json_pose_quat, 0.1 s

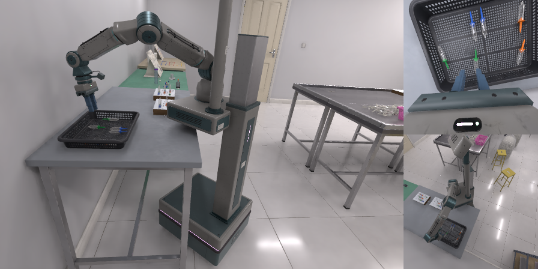R 400 478 99, -16 -8 -98, -58 82 3, 26. Base. Camera -587 969 465, 52 -74 -43, -80 -60 8
{"arm": {"position": [0.400, 0.478, 0.099], "rotation": [0.088, 0.303, -0.949, 0.014], "gripper": 0.026}, "base": [0.000, 0.000, 0.000]}

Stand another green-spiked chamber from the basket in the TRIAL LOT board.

{"arm": {"position": [0.391, 0.495, 0.078], "rotation": [0.082, 0.287, -0.954, 0.020]}}
